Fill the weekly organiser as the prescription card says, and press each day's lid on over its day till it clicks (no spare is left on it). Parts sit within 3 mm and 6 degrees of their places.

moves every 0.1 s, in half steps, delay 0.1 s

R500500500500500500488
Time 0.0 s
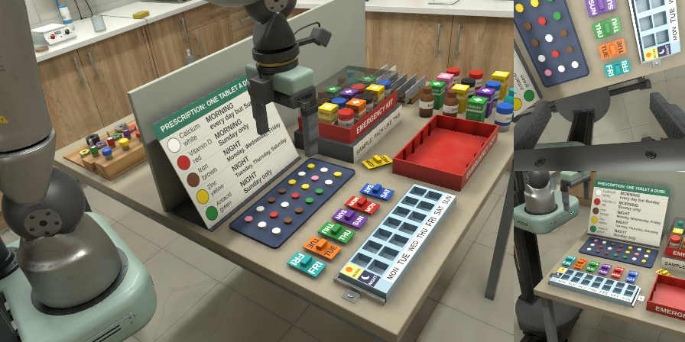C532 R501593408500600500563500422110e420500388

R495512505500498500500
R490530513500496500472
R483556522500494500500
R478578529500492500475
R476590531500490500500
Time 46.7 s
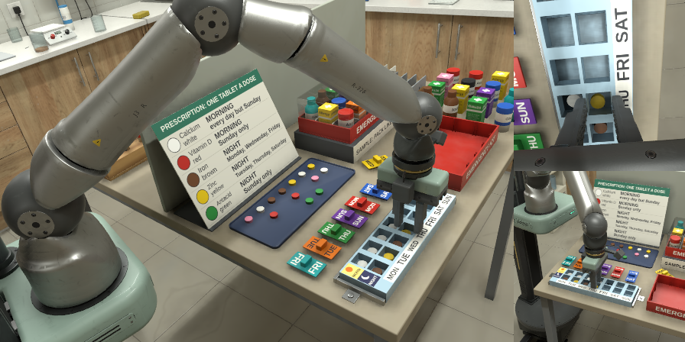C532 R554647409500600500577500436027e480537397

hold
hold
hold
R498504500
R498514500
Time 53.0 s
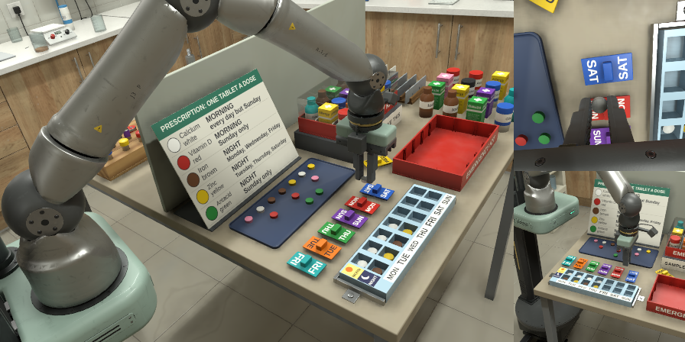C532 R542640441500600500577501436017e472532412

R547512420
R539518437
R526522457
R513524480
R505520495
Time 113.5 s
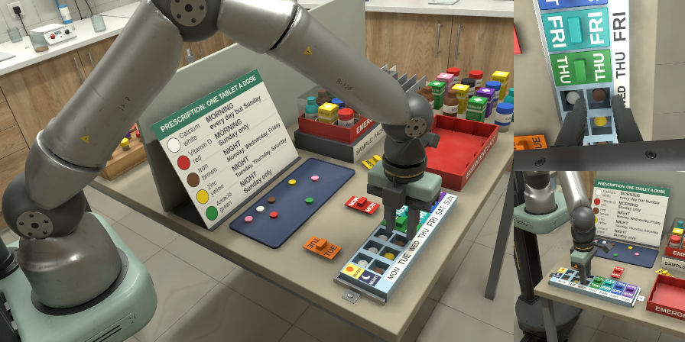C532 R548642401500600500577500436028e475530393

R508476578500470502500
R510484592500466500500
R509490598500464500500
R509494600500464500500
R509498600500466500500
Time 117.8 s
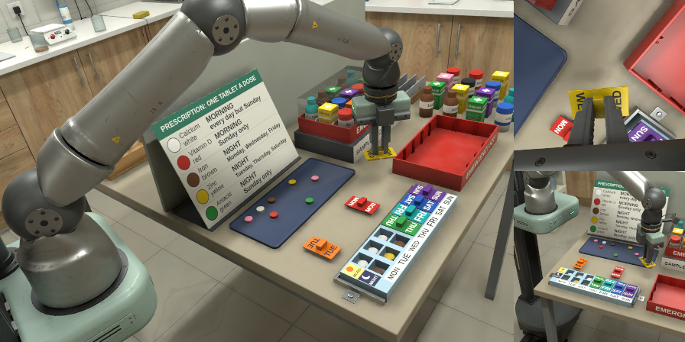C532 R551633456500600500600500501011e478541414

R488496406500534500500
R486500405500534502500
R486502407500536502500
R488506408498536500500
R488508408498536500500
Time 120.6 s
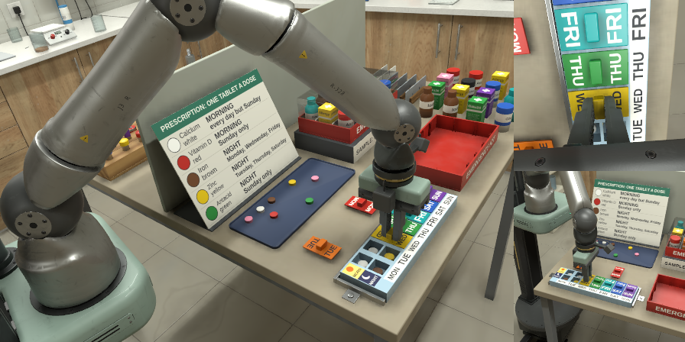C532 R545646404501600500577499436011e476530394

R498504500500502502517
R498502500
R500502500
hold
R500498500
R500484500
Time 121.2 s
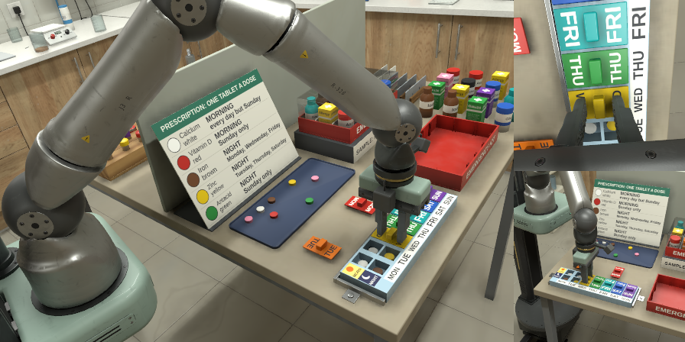C532 R545646404500600500576500435028e475530394

R496468501
R473460502
R447462503
R423474506
R406492508
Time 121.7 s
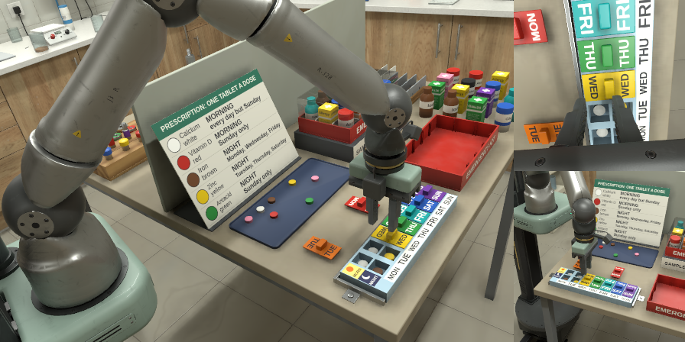C532 R539638404500600500576500435028e469523394

R398510508
R404522505
R431534505
R461536503
R484524502
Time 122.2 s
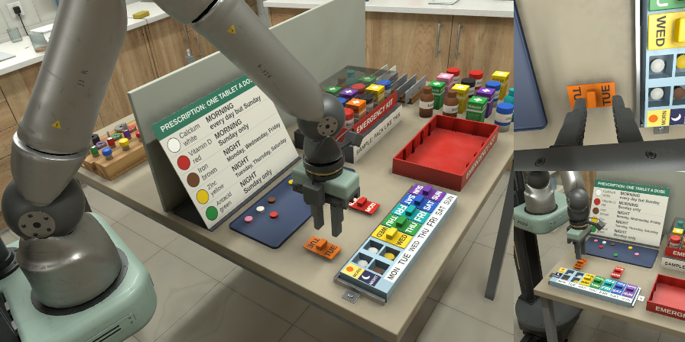C532 R514642406501600500576500435028e456514394

hold
hold
hold
hold
R500520498
R500536500500498500500
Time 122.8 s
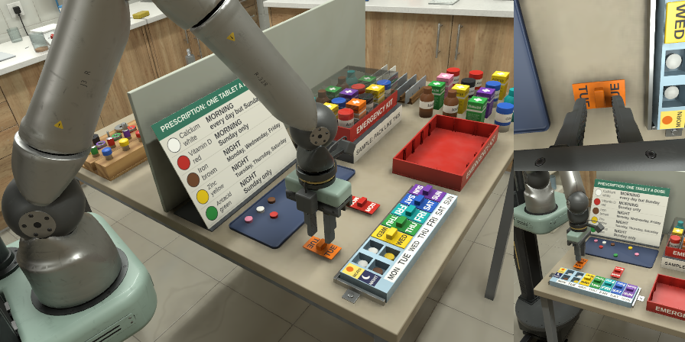C532 R512645406500600500576500435028e457515395

R500530500
R500514500
hold
hold
R500500500500500500480
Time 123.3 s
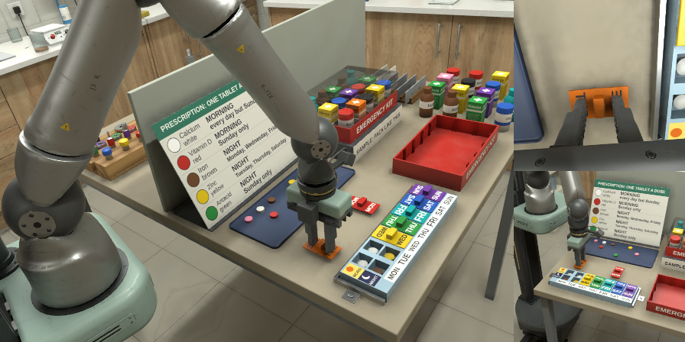C532 R512650406500600500577500436028e461518395

hold
hold
hold
R500498500
R500486500500500500497
R502472498500500500497
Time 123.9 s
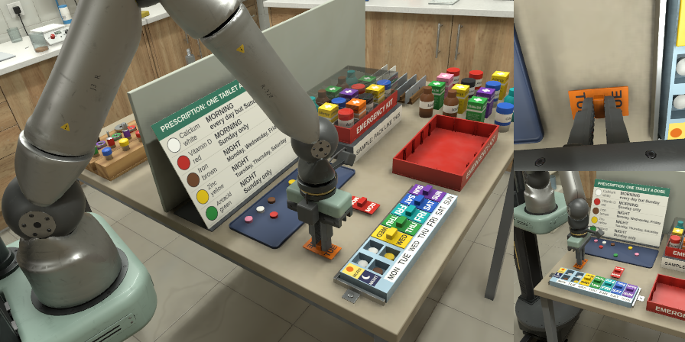C532 R512650406500600500577500436011e461518395

R513456494500500500497
R528448490500500500497
R551454481500500500497
R570468473500500500497
R581486469500500500497
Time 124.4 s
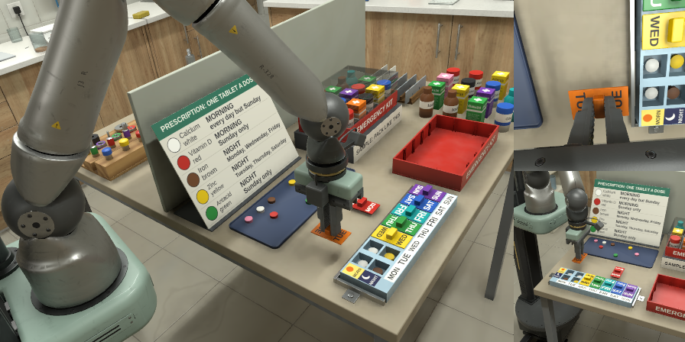C532 R519639403500600500577500436011e457515393

R581498470500500500497
R566514475500500500497
R545524482500500500497
R523526491500500500497
R506522499500500500504
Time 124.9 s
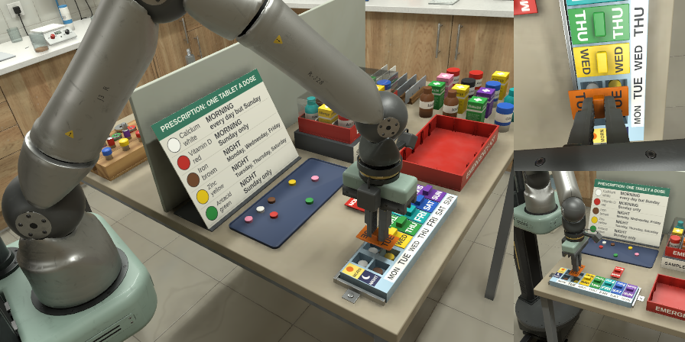C532 R538640396500600500577501436011e469523390

R500514502
hold
hold
hold
R498504500
R498510500
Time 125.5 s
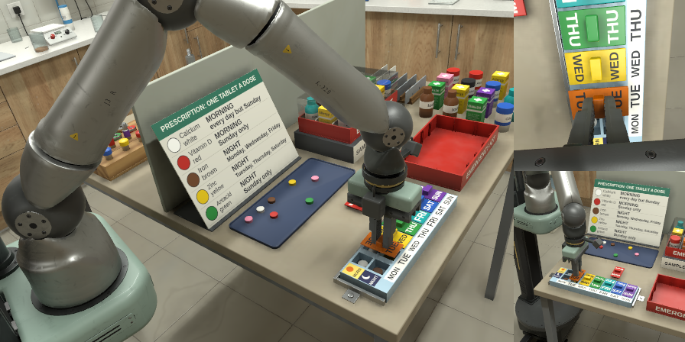C532 R538643396500600500577501436011e471525390

R500514500500502500500
R500514500
R500518500
R500522500
R500532500
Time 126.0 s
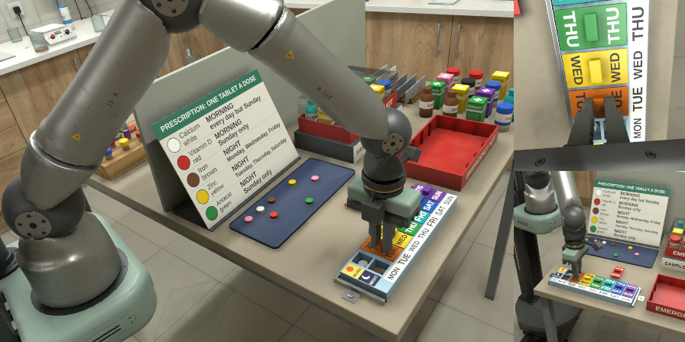C532 R538646396500600500576500436011e472526390

R500538500
R500538500
hold
hold
R500520500
R500504500500500500517
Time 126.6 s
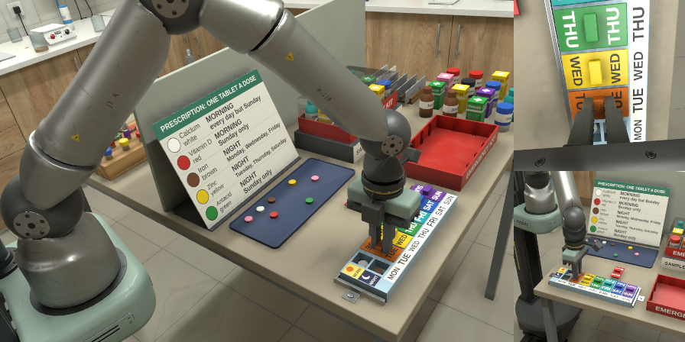C532 R538646396500600500576500436011e473527390

R500502500
R500502500
hold
R500498500
R500484500
R499468504
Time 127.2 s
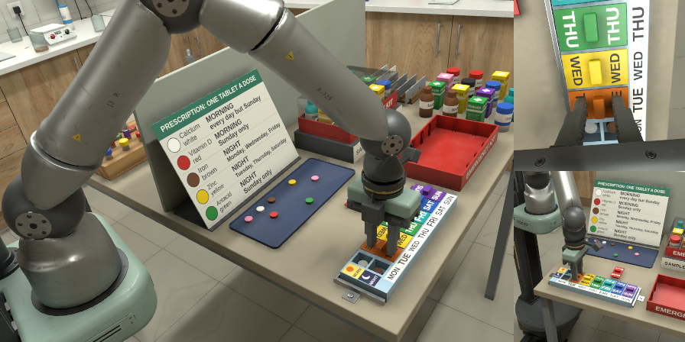C532 R538646396500600500576500436028e472526390

R499460524
R500464548
R501476571
R498488587
R498498593
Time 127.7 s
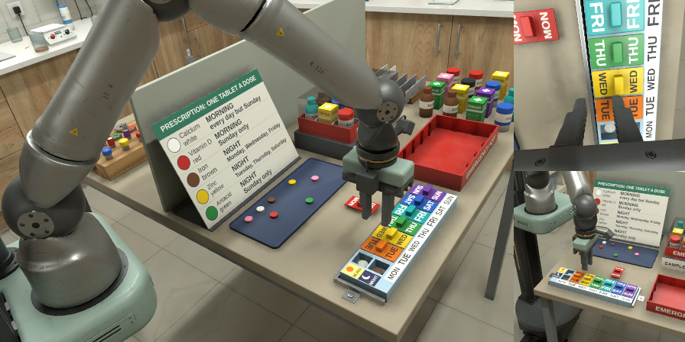C532 R538637408500600500576500436028e468523394

R498506593
R500516591
R498526587
R500532563500500500500
R499532534
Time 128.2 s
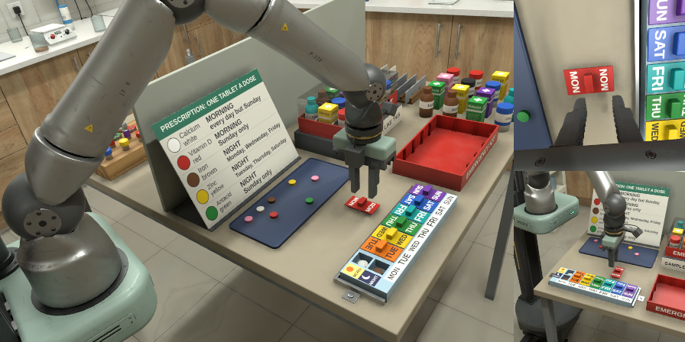C532 R537641433500600500576500436028e469527407

R500520514
R499508504
hold
hold
R500518500
R500534500
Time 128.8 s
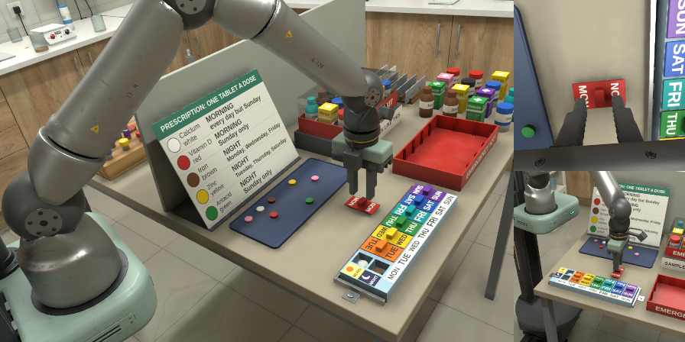C532 R537645436500600500576500435028e471530410

R500530500500498500500
R500514498
hold
R500502500
R500500500500500500479
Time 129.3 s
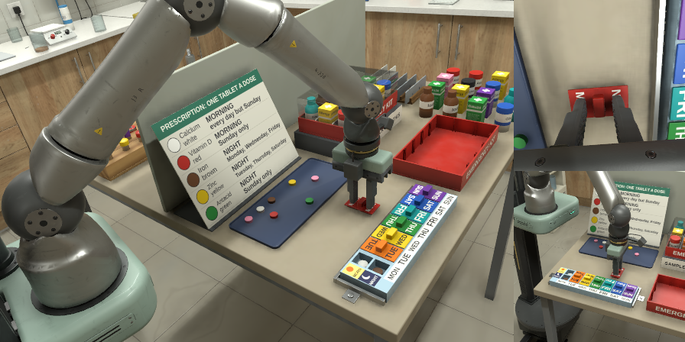C532 R537650435500600500577500436028e473533410

hold
hold
hold
R500498500
R500486500
R498470498500500500504
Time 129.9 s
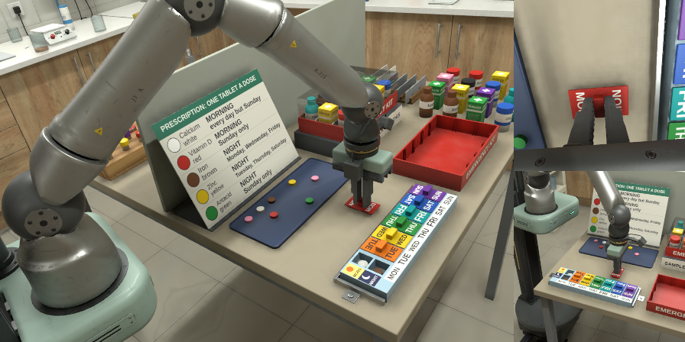C532 R537650435500600500577500436011e473533410

R497458477
R494452453
R492456426
R488468408
R488480397
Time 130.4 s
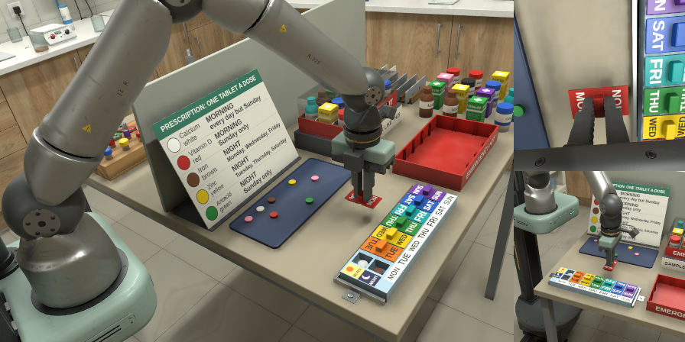C532 R536640426500600500577500436011e468525404

R486488395
R486494395
R488500397
R489506414
R492512436
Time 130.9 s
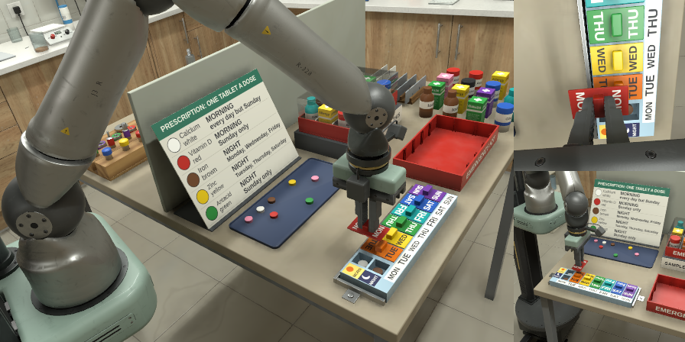C532 R533637397500600500577500436011e464519390

R495518465
R497520490
R500514500
hold
hold
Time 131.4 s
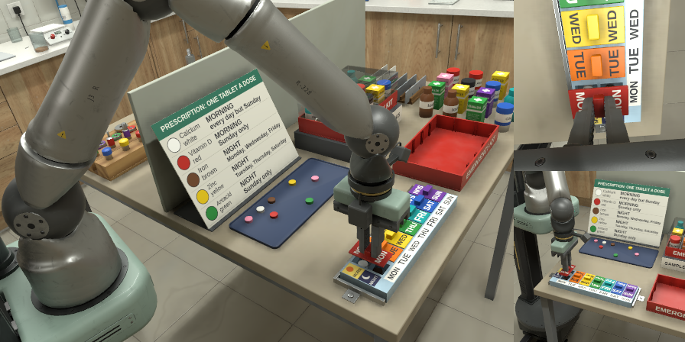C532 R532641388500600500577500436011e466520386

hold
R500512500
R500524498500502500500
R500526498
R500518500
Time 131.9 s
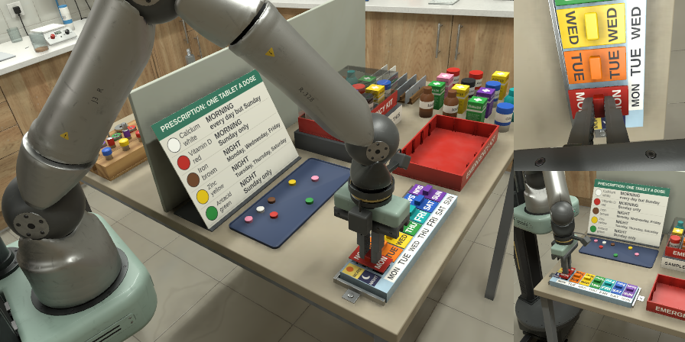C532 R532644388500600500576500436011e467521386

R500518502
R500522500
R500532500
R500538500
R498538500
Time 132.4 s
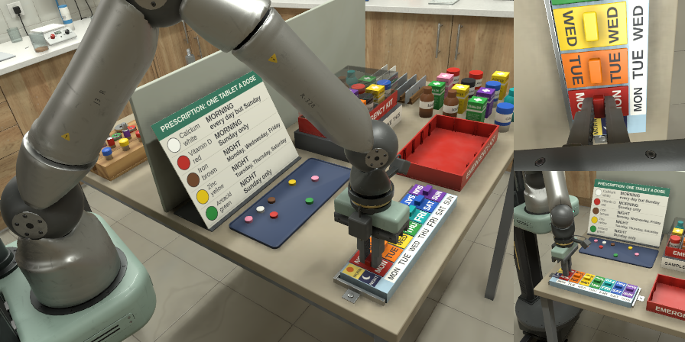C532 R532646388501600500576500436012e469523386

hold
hold
R498520500
R498504500500500502517
R498502500
R500502500
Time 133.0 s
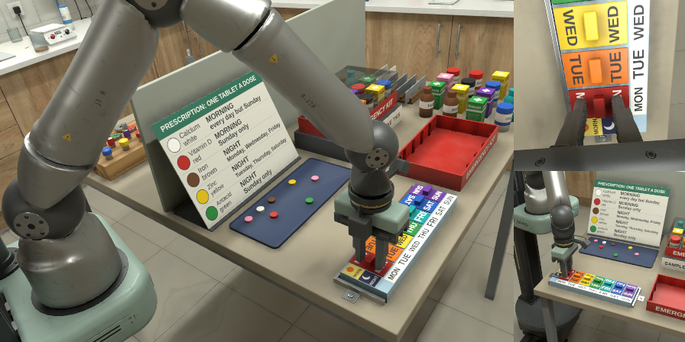C532 R532646388500600500576500436028e468523386

hold
R500498500
R500484500
R500464500500500500532
R498440498
R495422493500500500540
R486410482500500500540
